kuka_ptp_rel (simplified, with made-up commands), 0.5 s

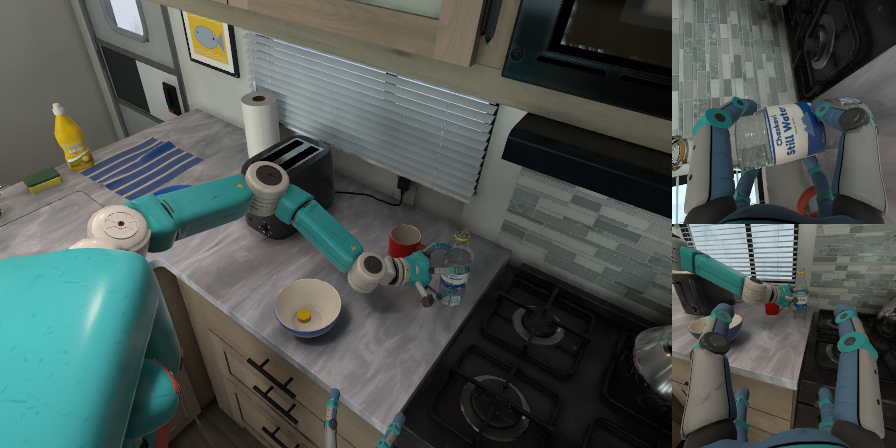R joints 17 17 -25 121 -125 45 -68, 435 -12 127, 47 87 -10, 59 -40 -70, 126, tips 0 -73 123, 73 0 123, 0 73 123, -73 0 123. L joints 68 55 -84 86 -5 -53 152, 698 333 98, 96 16 -23, -5 -72 -69, 76, tips 0 46 124, 46 0 124, 0 -43 123, -38 0 123. Torso joints 482. Camera 348 -320 819, 9 76 -65, 99 -11 1

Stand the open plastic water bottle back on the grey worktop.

R: PTP_REL {A1 -0.10, A2 0.01, A3 0.01, A4 0.23, A5 -0.11, A6 0.06, A7 0.08}
L: PTP_REL {A1 0.39, A2 0.36, A3 0.21, A4 0.48, A5 1.03, A6 -0.01, A7 -0.62}
L: GRIP(80.8)
L: SET_thumb({thumb_x -1.0, thumb_y 14.2, thumb_z 0.9})
L: SET_index({index_x 33.8, index_y -1.0, index_z 7.9})
L: SET_middle({middle_x -6.0, middle_y -27.2, middle_z 6.0})
L: SET_ring({ring_x -21.9, ring_y -1.0, ring_z 4.7})
